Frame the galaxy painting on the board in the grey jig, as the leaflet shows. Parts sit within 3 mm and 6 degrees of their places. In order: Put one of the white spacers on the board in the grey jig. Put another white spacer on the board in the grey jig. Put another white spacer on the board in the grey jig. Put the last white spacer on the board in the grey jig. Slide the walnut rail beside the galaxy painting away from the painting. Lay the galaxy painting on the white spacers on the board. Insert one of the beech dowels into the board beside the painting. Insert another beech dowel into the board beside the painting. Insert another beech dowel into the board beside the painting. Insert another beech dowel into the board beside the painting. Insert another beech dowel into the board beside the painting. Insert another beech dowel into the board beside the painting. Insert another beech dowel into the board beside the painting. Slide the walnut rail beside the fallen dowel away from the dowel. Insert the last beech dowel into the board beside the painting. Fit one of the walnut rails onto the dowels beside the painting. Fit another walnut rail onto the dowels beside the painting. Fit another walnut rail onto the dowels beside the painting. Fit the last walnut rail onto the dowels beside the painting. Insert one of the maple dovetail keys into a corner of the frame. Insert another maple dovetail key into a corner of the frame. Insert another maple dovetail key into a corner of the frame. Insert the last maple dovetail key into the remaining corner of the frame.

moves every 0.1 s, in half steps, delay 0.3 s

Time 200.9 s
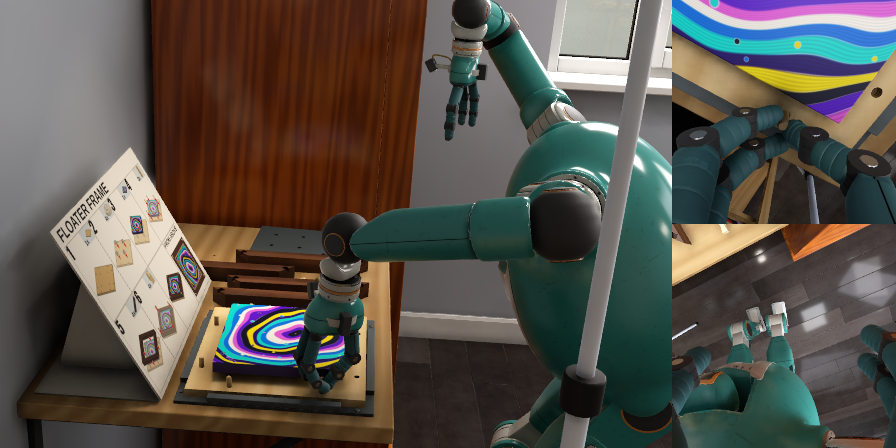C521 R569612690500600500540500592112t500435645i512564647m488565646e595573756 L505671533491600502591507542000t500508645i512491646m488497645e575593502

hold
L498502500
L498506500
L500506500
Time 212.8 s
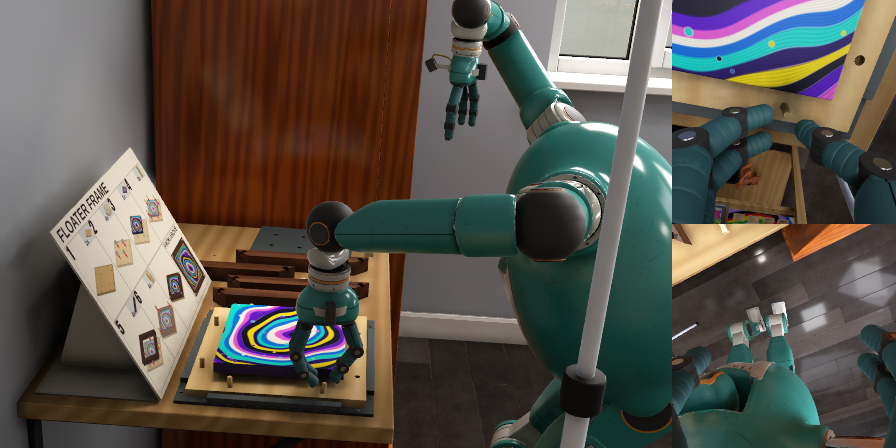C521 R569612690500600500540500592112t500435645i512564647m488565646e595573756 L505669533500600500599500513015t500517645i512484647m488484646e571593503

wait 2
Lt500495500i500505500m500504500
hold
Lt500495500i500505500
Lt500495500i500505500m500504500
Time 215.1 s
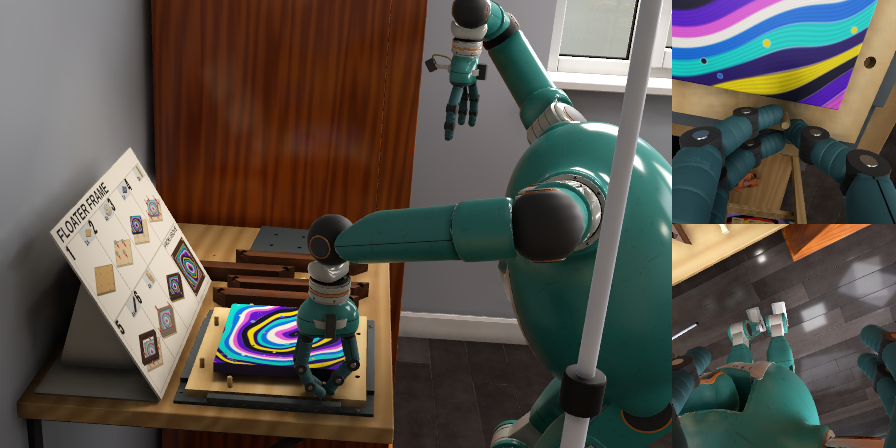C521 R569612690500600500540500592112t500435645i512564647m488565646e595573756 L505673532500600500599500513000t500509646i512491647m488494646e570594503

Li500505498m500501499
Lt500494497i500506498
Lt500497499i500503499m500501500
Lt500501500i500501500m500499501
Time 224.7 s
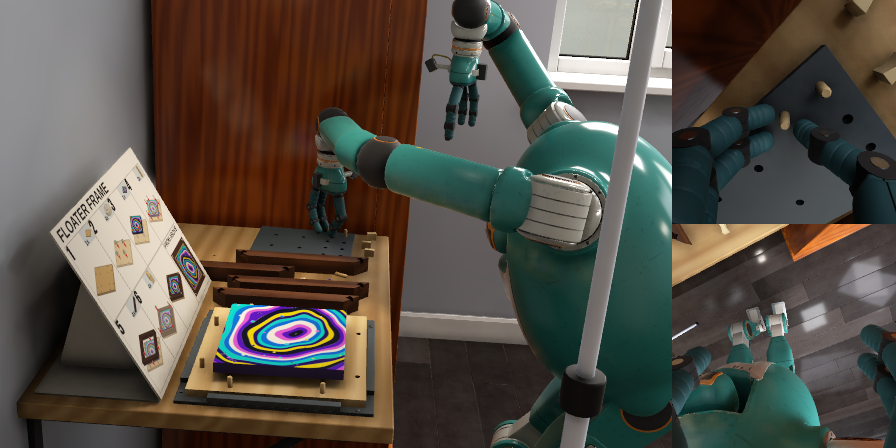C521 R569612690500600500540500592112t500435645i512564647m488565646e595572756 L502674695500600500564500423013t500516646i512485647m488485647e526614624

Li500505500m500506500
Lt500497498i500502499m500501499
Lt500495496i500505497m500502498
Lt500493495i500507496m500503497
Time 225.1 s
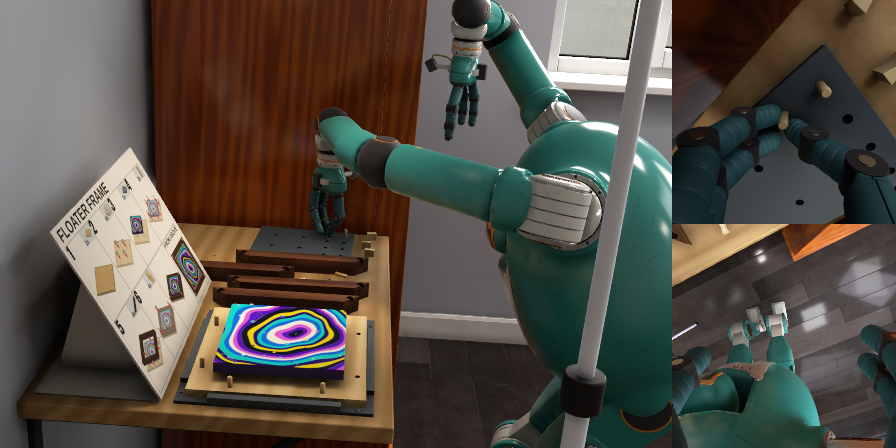C521 R569612690500600500540500592112t500435645i512564647m488565646e595572756 L502674695500600500564500423001t500509646i512490647m488492647e526614624

Lt500493497
L500496500m500503499
L500490500
L500480500500498500500
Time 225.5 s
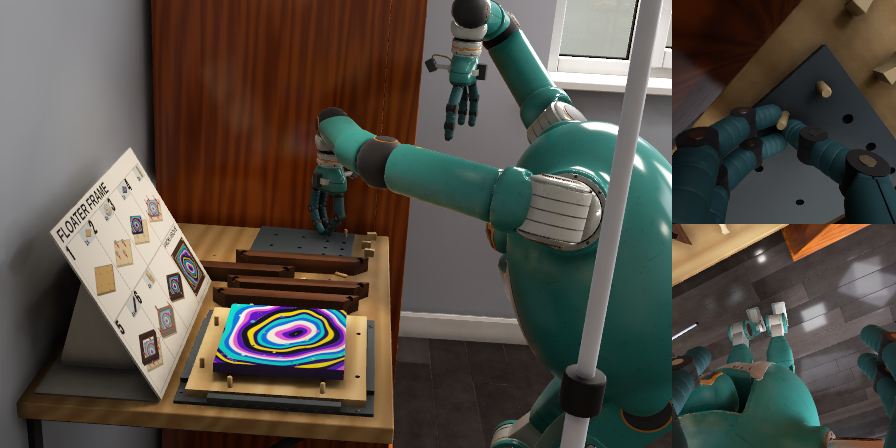C521 R569612690500600500540500592112t500435645i512564647m488565646e595572756 L502674695500600500564500423000t500507644i512490647m488496645e526614624

L500472498500496500500i500508497
L503458477500488500500
L506442446500476500500
L507444414500464500500
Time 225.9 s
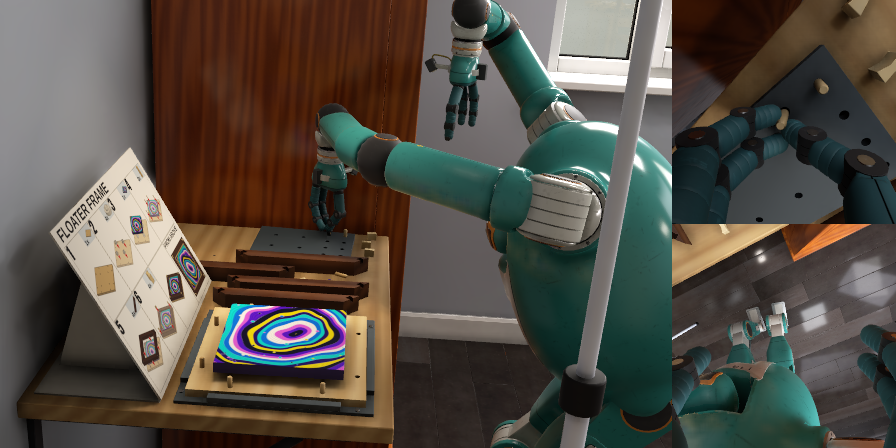C521 R569612690500600500540500592112t500435645i512564647m488565646e595572756 L502671695500600500565500424000t500507645i512490647m488496645e526612624

L511462389500454500500
L513482375500446498500e457476367
L512494371500440498500e469480367
L514500370500436498500e482486371
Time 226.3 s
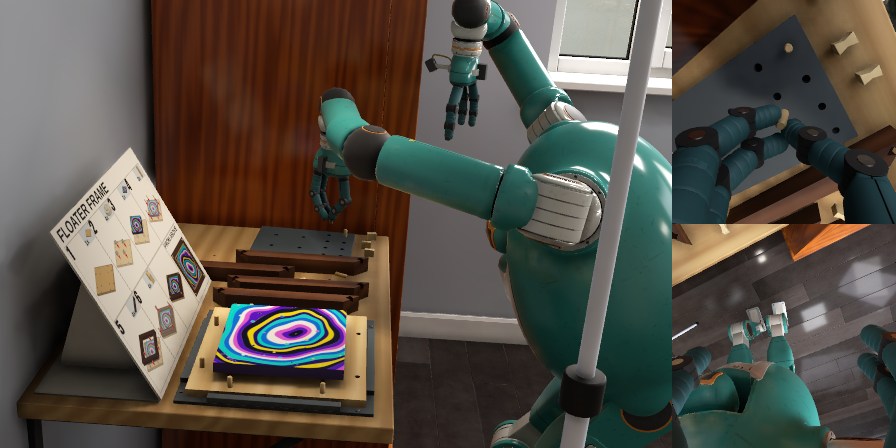C521 R569612690500600500540500592112t500435645i512564647m488565646e595572756 L504660682499600500579501439000t500507645i512490647m488496645e520606612

L514502370500432498500e494490369
L514500370500428498500e505490376
L514502370499426496500e516490372
L513502373497424496500e527488376
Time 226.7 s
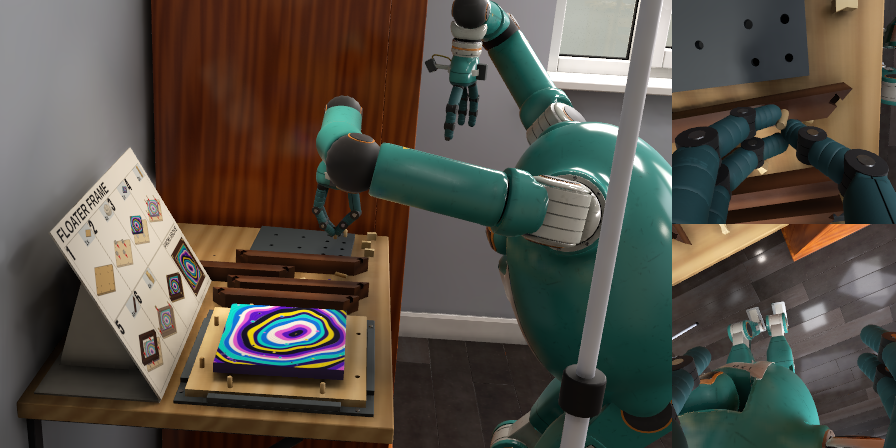C521 R569612690500600500540500592112t500435645i512564647m488565646e595573756 L507659657499600501596501473000t500507645i512490647m488496645e513602583

L513500373498422498500e539486376
L512502371498422498500e550488379
L512500371500424500500e565488383
L512502371500426498500e577488385
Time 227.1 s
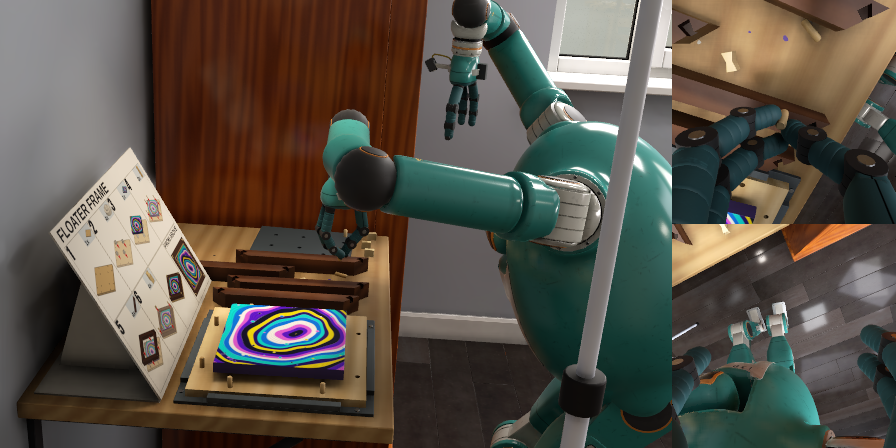C521 R569612690500600500540500592112t500435645i512564647m488565646e595573756 L510659626500600500594500534000t500507645i512490647m488496645e516599555

L513502373500428498500
L513498373498428500500
L513500373498432500500
L513500373500438500500
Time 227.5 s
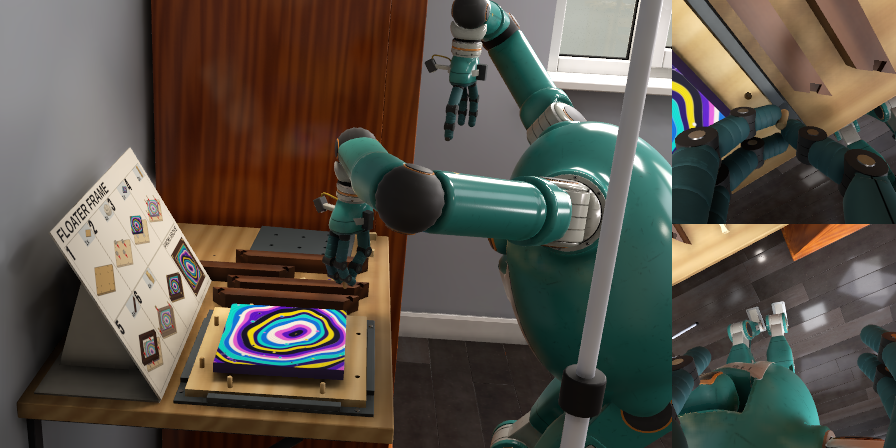C521 R569612690500600500540500592112t500435645i512564647m488565646e595573756 L513659602500600500566500575000t500507645i512490647m488496645e530596529

L512504371500442498500
L513512377498448498500
L512524383498454500500
L508536408500464500500e572496481
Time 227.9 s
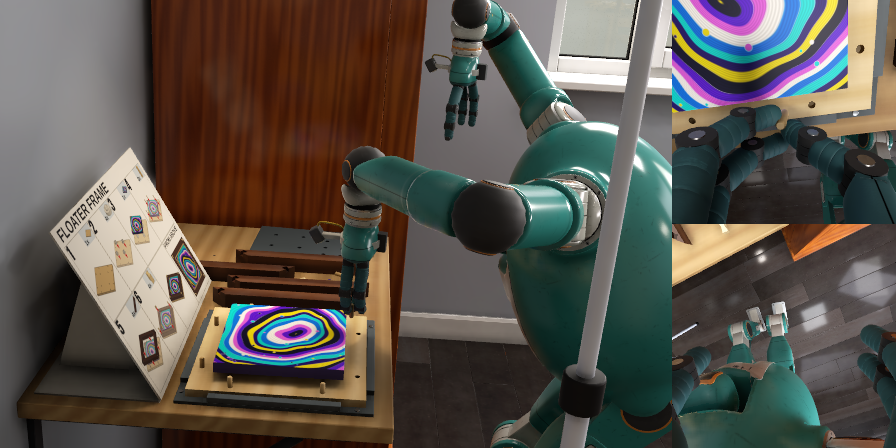C521 R569612690500600500540500592112t500435645i512564647m488565646e595573756 L516659574499600501521500598000t500507645i512490647m488496645e554594510

L506546444500478500500e535504491
L501538478498490500500
L499518494498496500500
hold
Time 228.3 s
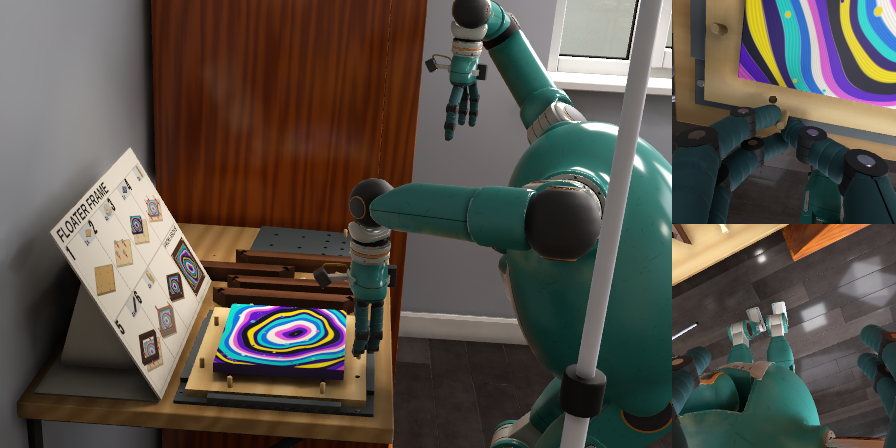C521 R569612690500600500540500592112t500435645i512564647m488565646e595573756 L520666548500600501485499599000t500507645i512490647m488496645e575592502

Lt500495498i500509496
hold
L501502504492500501500
L500504510480500503500
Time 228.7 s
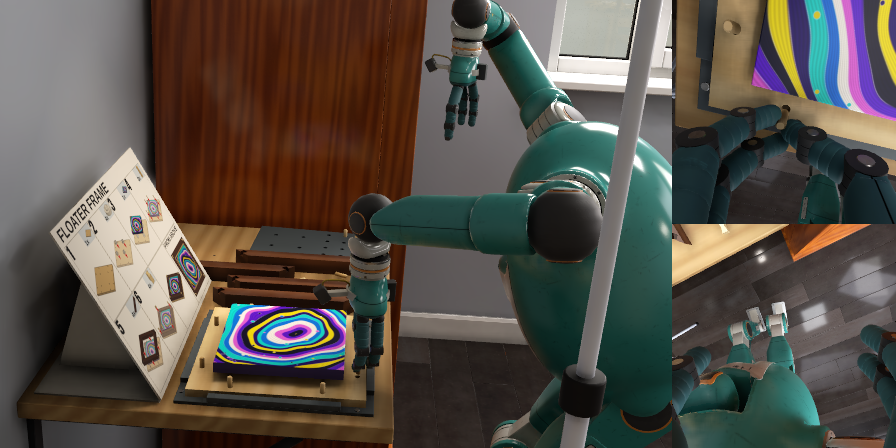C521 R569612690500600500540500592112t500435645i512564647m488565646e595573756 L520669547500600500482500598000t500507645i512490647m488496645e576593502

L500504510478500503500
hold
L500504500
L500506500
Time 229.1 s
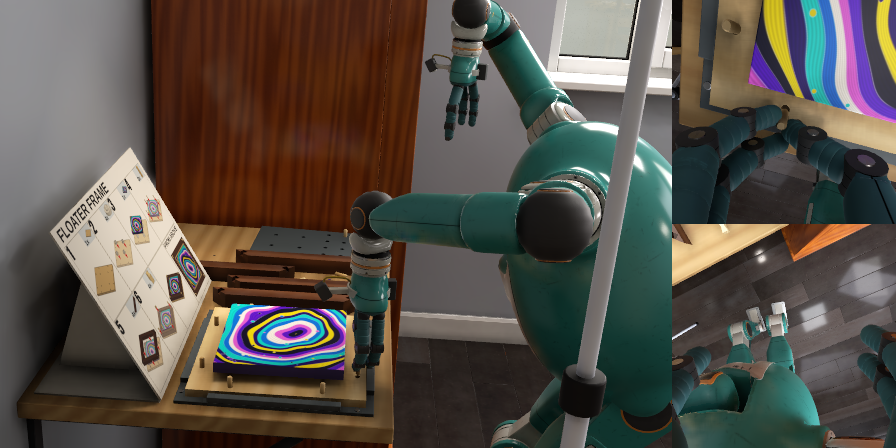C521 R569612690500600500540500592112t500435645i512564647m488565646e595573756 L520670548499600491482509598000t500507645i512490646m488497645e573593502

L500506500
L500506500
L500506500
hold
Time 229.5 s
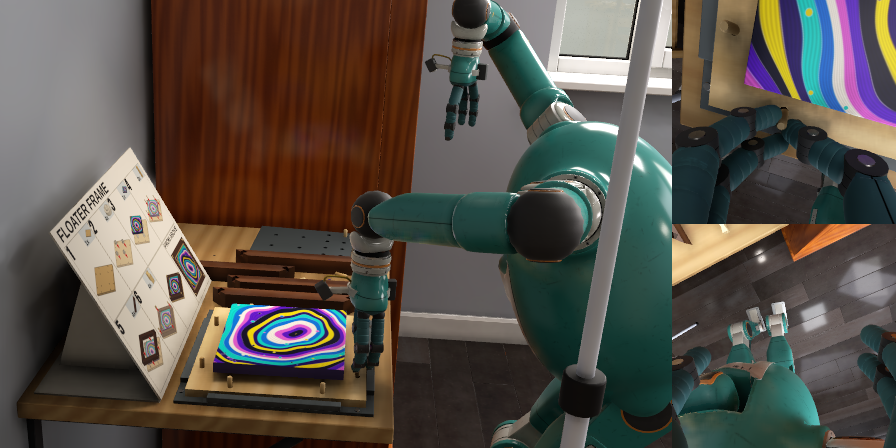C521 R569612690500600500540500592112t500435645i512564647m488565646e595573756 L519671548498599488482511598000t500507645i512490646m488497645e570593503

hold
Lt500496499i500506498m500501500
Lt500499500i500502500
Lt500501500i500499500m500499500
Lt500502500i500498500m500498500
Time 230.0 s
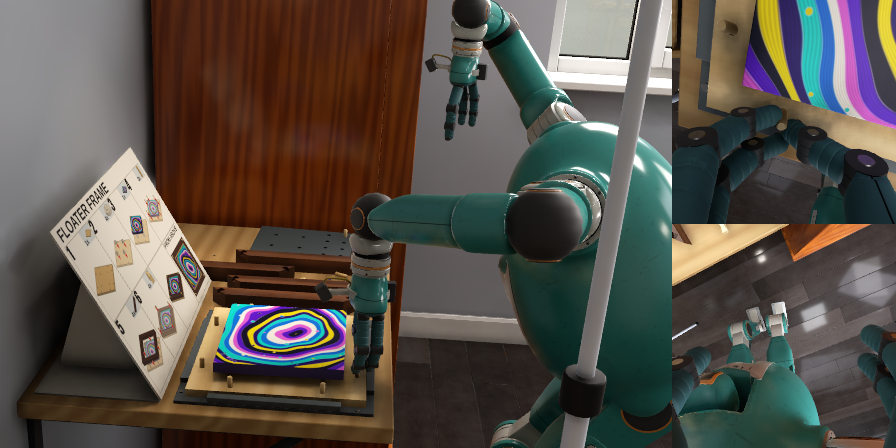C521 R569612690500600500540500592112t500435645i512564647m488565646e595573756 L519671548498599488482511598000t500507646i512490647m488496645e570594503

Lt500504500i500497500m500496500
Lt500505500i500496500m500495500
Lt500507500i500494500m500492501
Li500497500m500493501
Li500499500m500494501
Li500501500
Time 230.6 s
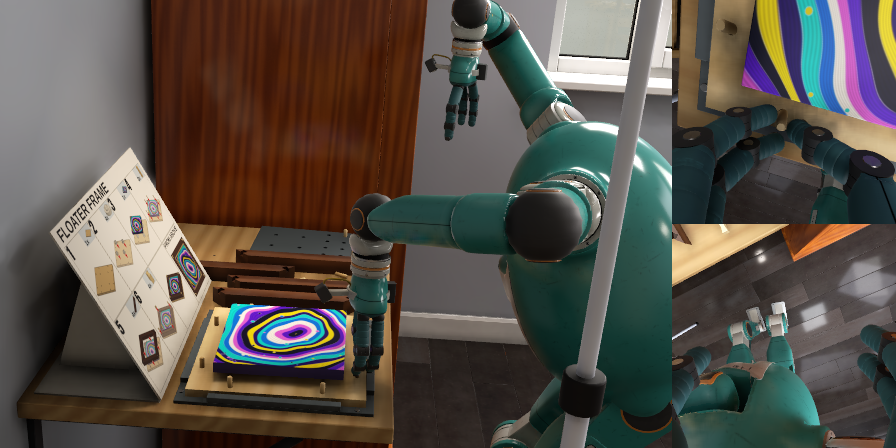C521 R569612690500600500540500592112t500435645i512564647m488565646e595573756 L519672548498599488482511598005t500512646i512486647m488492645e570594503

L500498500
L500492500i500501500
L500484500498500500500
L501480504490502498500
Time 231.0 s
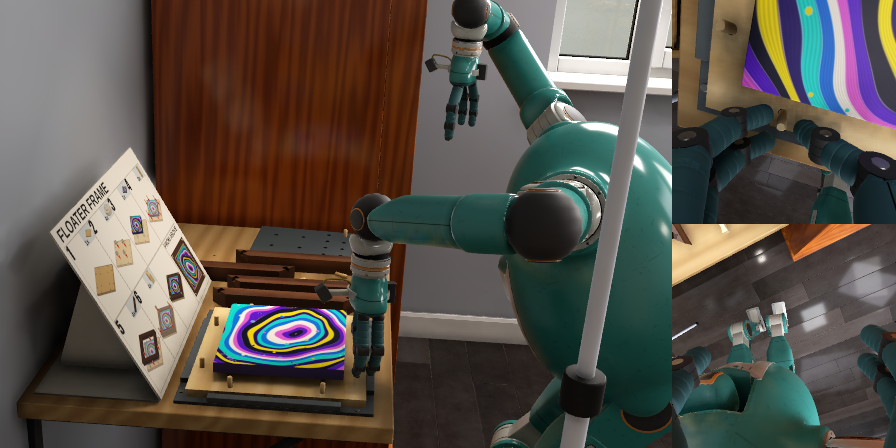C521 R569612690500600500540500592112t500435645i512564647m488565646e595573756 L519672548498599488482511598013t500516646i512484647m488486646e570594503

L502480510481504495500
L502488516477504494500
L503498518477502494500
L502502516477504494500
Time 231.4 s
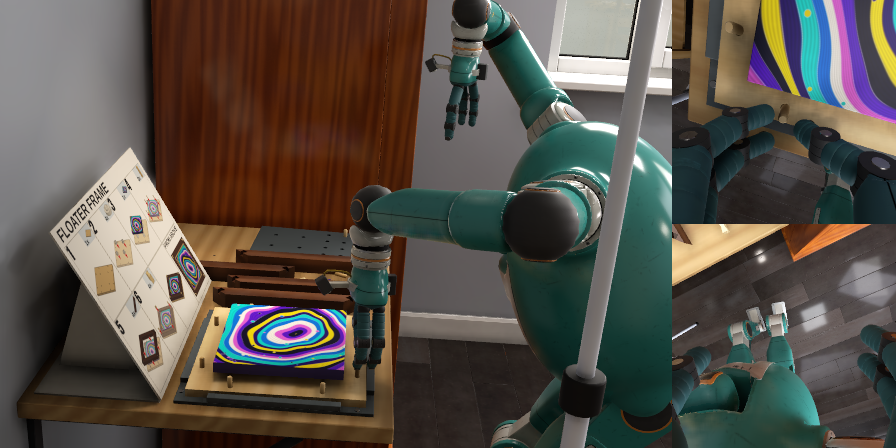C521 R569612690500600500540500592112t500435645i512564647m488565646e595573756 L520668548499599483483516597013t500516646i512485647m488485646e569594503

L502504514479504493500
L501506508487502496500
L500510502
L502510500
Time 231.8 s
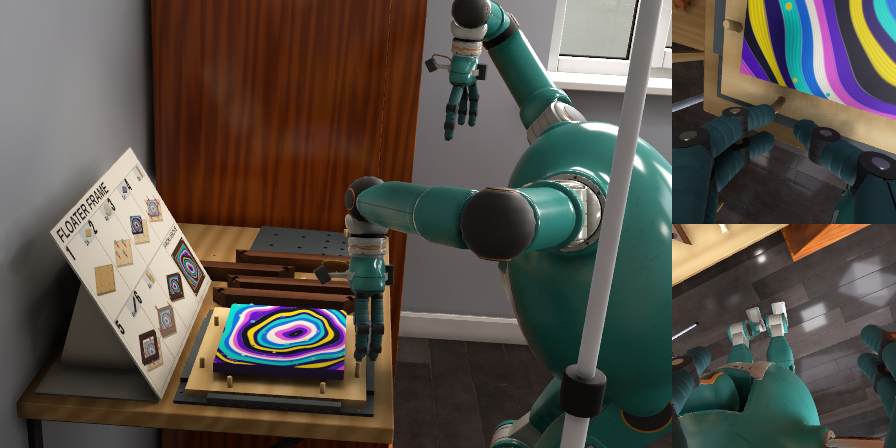C521 R569612690500600500540500592112t500435645i512564647m488565646e595573756 L520667551503594466487534593013t500516646i512485647m488485646e557596508

L500512502
L501514504
L500516502
L500518500
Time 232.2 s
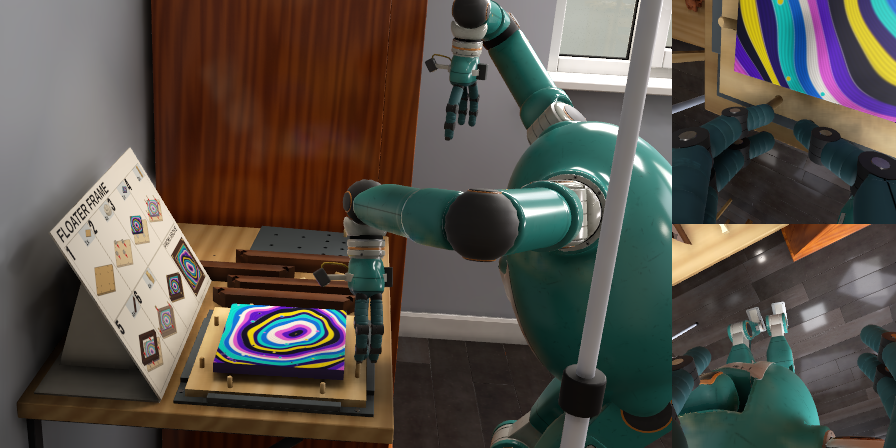C521 R569612690500600500540500592112t500435645i512564647m488565646e595573756 L520669552504593463487537592014t500516646i512484647m488485646e552597510

L500520498502500498500
L501522496i500502501
L501522492
L502522490
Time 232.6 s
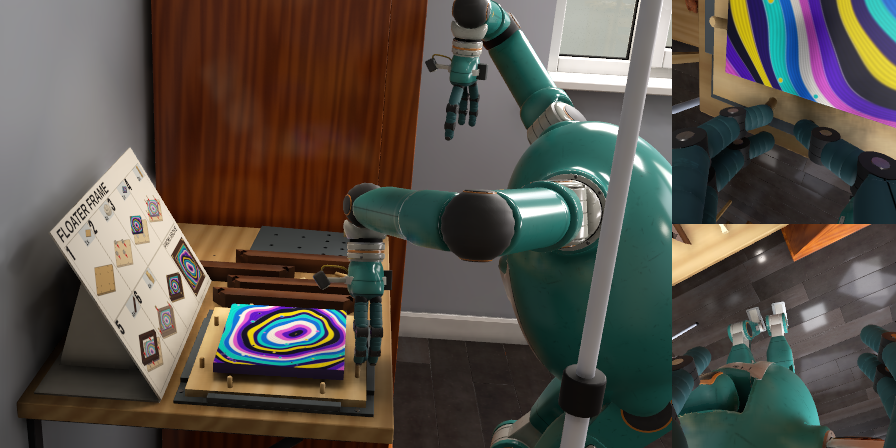C521 R569612690500600500540500592112t500435645i512564647m488565646e595573756 L520670553504593462487538592014t500516646i512483646m488485646e551598510

L502522490i500504502
L502522498
L501524504
L500524510i500505503
